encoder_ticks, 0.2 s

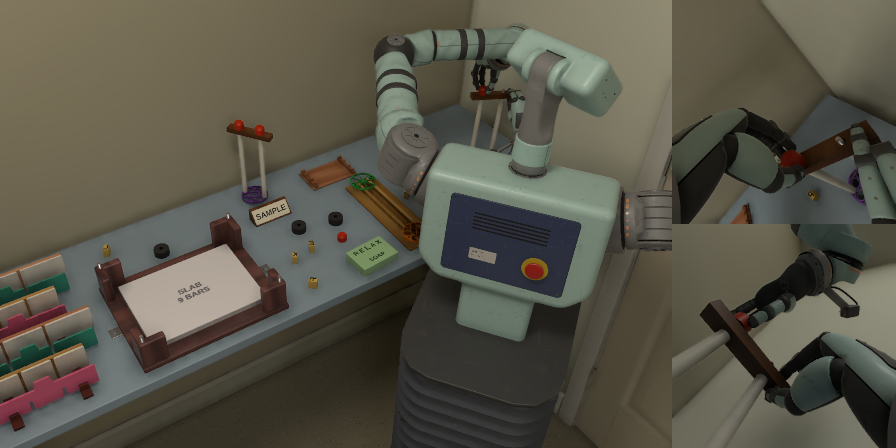R joints 53 2 -48 62 -99 -53 153, 616 122 198, 90 45 0, 0 0 100, 2, tips 13 29 104, 14 48 106, 5 38 53. L joints 99 50 -77 91 109 -126 151, 580 184 224, 0 0 -100, -66 -75 -1, 17, tips 14 -26 104, 20 -55 105, 5 -56 105. Torso joints 251. Base. Camera -1104 -79 1221, 70 28 -66, 37 -93 0
2655,2073,1502,2750,926,1450,3789,2,13,29,104,14,48,106,5,38,53,3172,2623,1167,3083,3291,619,3764,17,14,-26,104,20,-55,105,5,-56,105,251,0,0,2048

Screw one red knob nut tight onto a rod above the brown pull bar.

2655,2073,1501,2750,926,1450,3788,0,15,58,90,20,13,84,5,38,52,3080,2680,1281,3163,3149,749,3469,1,14,-37,101,19,-49,103,4,-48,102,251,0,0,2048
